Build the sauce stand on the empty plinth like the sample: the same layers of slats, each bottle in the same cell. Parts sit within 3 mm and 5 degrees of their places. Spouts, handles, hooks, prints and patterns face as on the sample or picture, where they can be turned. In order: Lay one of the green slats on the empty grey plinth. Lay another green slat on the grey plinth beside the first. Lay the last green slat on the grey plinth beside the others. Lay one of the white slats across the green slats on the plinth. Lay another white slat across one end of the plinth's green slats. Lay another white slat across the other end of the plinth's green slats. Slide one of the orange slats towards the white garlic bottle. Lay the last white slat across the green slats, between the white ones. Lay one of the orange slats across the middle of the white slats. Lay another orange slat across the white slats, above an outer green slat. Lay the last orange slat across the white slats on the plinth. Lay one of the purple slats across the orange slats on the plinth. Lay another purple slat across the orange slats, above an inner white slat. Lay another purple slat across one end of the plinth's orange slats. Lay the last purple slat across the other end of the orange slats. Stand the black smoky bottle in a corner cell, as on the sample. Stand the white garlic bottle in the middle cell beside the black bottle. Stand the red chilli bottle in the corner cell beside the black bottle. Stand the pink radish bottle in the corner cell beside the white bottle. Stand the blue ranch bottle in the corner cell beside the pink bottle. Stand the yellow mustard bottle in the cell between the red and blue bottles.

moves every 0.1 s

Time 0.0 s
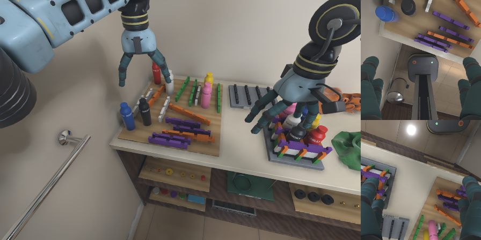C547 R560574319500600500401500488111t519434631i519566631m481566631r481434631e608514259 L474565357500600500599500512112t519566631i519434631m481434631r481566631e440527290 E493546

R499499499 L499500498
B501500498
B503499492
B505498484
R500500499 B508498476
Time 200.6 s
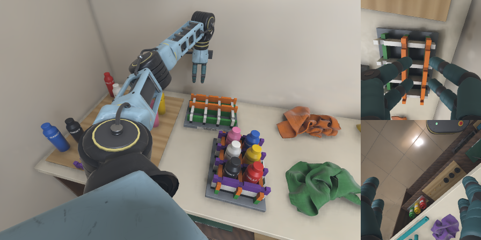C546 R605574204500600500454500589111t519434631i519566631m481566631r481434631e566514138 L521599414500600498512502599022t519519631i519480631m481481631r481519631e480558353 E562545

B526472568
B528471573
B529470576
B530470576
B529470574
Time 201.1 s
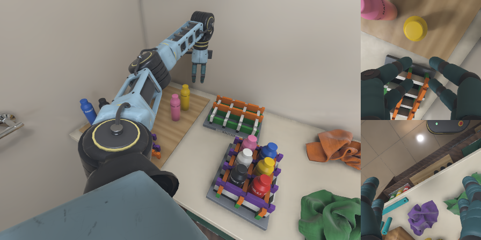C546 R604574204500600500454500589111t519434631i519566631m481566631r481434631e566514138 L521598414501600498512502599022t519519631i519480631m481481631r481519631e479558353 E562545

B527472570
B525474564
B522477556
B517481546
B513486535
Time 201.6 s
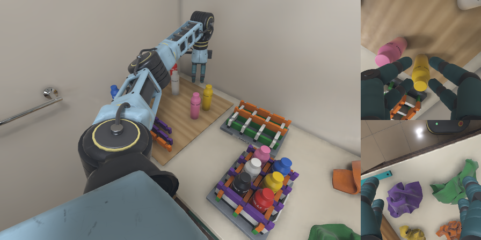C546 R604574204500600500454500589111t519434631i519566631m481566631r481434631e565514138 L520598414500600498512502599022t519519631i519480631m481481631r481519631e478558353 E562545

B509491523
B504496511
hold
hold
hold
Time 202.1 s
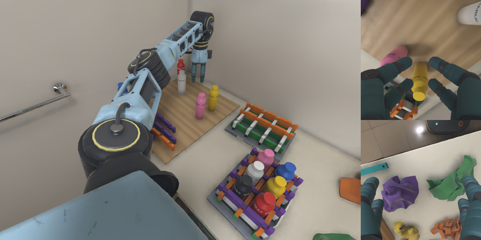C546 R604574204500600500454500589111t519434631i519566631m481566631r481434631e566514137 L521598414501600498512502599022t519519631i519480631m481481631r481519631e479558352 E562545

hold
hold
L497500495500501499500t500498500i500501500m500501500r500497499
L493500490500503499500t500495498i500507498m500507498r500492497
L489500485500505498500t500498499i500502499m500503499r500496499
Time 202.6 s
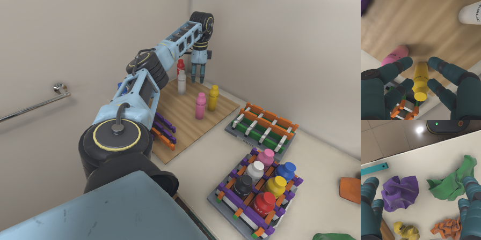C546 R604574204500600500454500589111t519434631i519566631m481566631r481434631e565514137 L520599413501600498514502599018t519517631i519482630m481483631r481517630e476559352 E562545

L487500482500506498500t500501501i500500501m500500501r500501501
L486501480500506498500t500502501
L485501478499506498500i500499501m500498501
L484501476499507497500
L483501474499508497500
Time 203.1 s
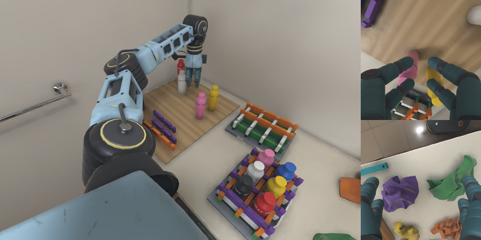C546 R604574204500600500454500589111t519434631i519566631m481566631r481434631e566514137 L515600405504600498523501597019t519517631i519482631m481483631r481517631e461559351 E562545

L481502472499509496500
L480502470498510496500
L478502468498510496500
L477503466498511496500
L475504464498512496500
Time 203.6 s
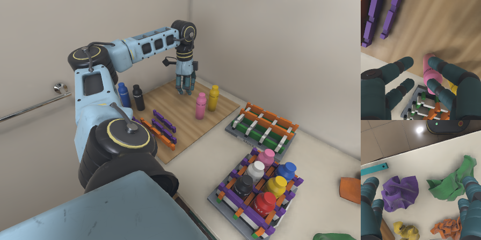C546 R604574204500600500454500589111t519434631i519566631m481566631r481434631e566514138 L506601393508600496536501593019t519517631i519482631m481482631r481517631e444551345 E562545

L473506461497513495500
L471507458497513495500
L470509456497514495500
L468513454497515495500e467484465
L467518452496516495500e468489463
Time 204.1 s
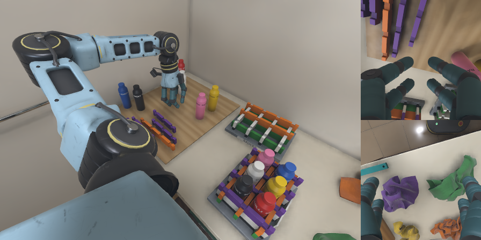C546 R604574204500600500454500589111t519434631i519566631m481566631r481434631e566514138 L494605377513599491554500584019t519517631i519482631m481482631r481517631e429540332 E562545

L467525453496516495500
L469532456496515495500
L476537465497512496500
L483539476498508497500
L491533487
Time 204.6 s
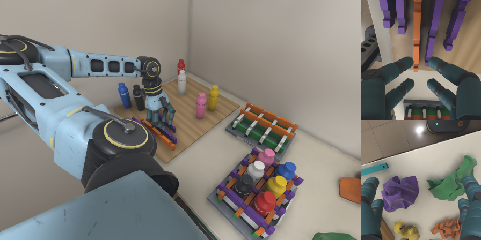C546 R605574204500600500454500589111t519434631i519566631m481566631r481434631e566514138 L483618360517597484569500572019t519517631i519482631m481482631r481517631e421538321 E562545

L496525494499502500500
L498514497
hold
hold
hold
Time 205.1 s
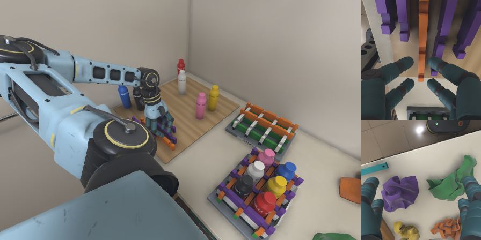C546 R605574204500600500454500589111t519434631i519566631m481566631r481434631e566514138 L482625359517597483571500571019t519517631i519482631m481482631r481517631e421538322 E562545

hold
hold
Lt500495500i500505500m500505500r500494500
hold
Lt500495500i500505500m500505500r500494500
Lt500495500i500505500m500505500r500494500
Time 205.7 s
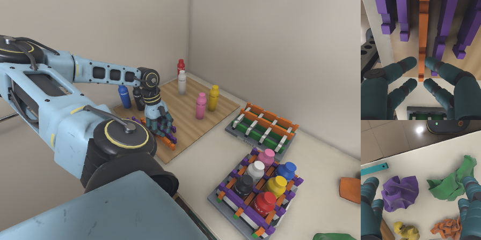C546 R605574204500600500454500589111t519434631i519566631m481566631r481434631e566514138 L482625359517597483571500571009t519512631i519487631m481487631r481511631e421538322 E562545

Lt500495500i500505500m500505500r500494500
Lt500495500i500505500m500505500r500494500
Lt500495500i500505500m500505500r500495500
Li500505500m500505500
Lt500496499i500506498m500507498r500493497
Lt500493497i500511495m500512495r500488494
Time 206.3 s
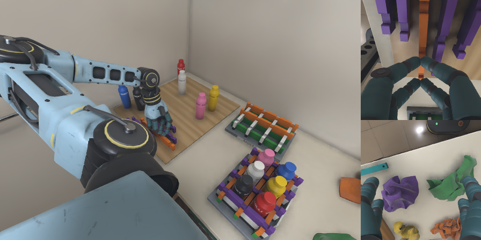C546 R605574204500600500454500589111t519434631i519566631m481566631r481434631e566514138 L482625359517597483571500571000t519506631i519493631m481493632r481506632e421538322 E562545

L500502499t500496498i500506497m500506497r500493497
L501506499500501499500m500506497
L502511499500502499500
L501515499
L501516499i500505498r500494497
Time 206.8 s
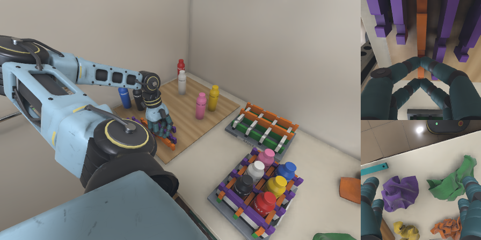C546 R605574204500600500454500589111t519434631i519566631m481566631r481434631e566514138 L483629359517597482572500570000t519505631i519493631m481493631r481505632e422539324 E562545

L501513498m500505498
L503508495
L507504491t500497499e501502502
L511501488t500494497i500510495m500510495r500490495e501503502
L514500485t500493496i500511494m500512494r500488494e501502502
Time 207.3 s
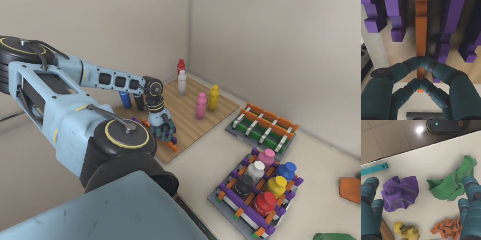C546 R605574204500600500454500589111t519434631i519566631m481566631r481434631e566514138 L485632356517597483572500570000t519505631i519493631m481493631r481505631e423540325 E562545

L515499484t500492496i500512494m500513493r500487493e501501502
L515499484t500491496i500514494m500514493r500484493
L515499484t500490496i500515493m500516493r500483492
L515499484t500489495i500516492m500517492r500482491
L515500483i500517491m500518491r500481490
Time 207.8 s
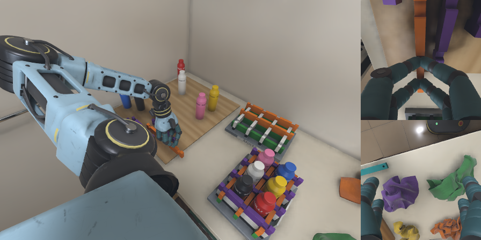C546 R605574204500600500454500589111t519434631i519566631m481566631r481434631e566514138 L492632349517597483572500570000t519505631i519494631m481494631r481504631e424540327 E562545

L514500483t500488494i500519490m500519489r500480489
L514499483t500487493i500520489m500521488r500479488
L515499484t500486493i500521488m500522488r500478487
L514499485t500486493i500522488m500523487
L513500485t500486492i500523487m500523486r500477486
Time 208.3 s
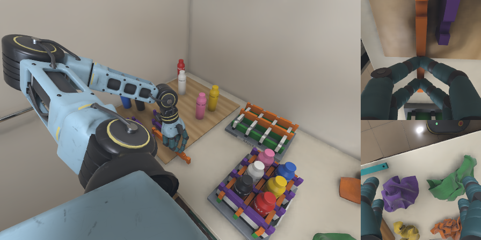C546 R605574204500600500454500589111t519434631i519566631m481566631r481434631e566514138 L498632343517597483572500570000t519504630i519494631m481494631r481504631e426541329 E562545

L509498489t500485492i500524486m500525485r500476485
L504495494t500486492i500522487m500523486r500477486
L499492499
L498489501t500483490i500527483m500527482r500473482
L498490500t500482489i500528481m500529481r500472480
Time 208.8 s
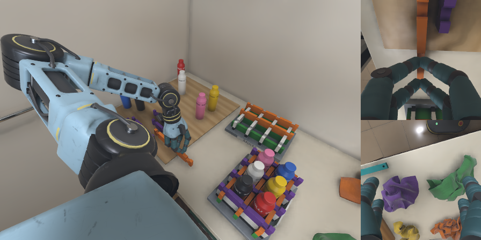C546 R605574204500600500454500589111t519434631i519566631m481566631r481434631e566514138 L500629341517597483572500570000t519504630i519494631m481494631r481504631e426540329 E562545

Lt500481489i500529481m500530480r500471479
L499497499t500481488i500530479m500530479r500470478
Lt500480488i500531479m500531478r500469478
Lt500483489i500528481m500528480r500472480
Lt500489494i500519489m500520488r500481488
L499498499t500493496i500514492m500514492r500486491
L499494499t500499498i500507495m500507495r500494495
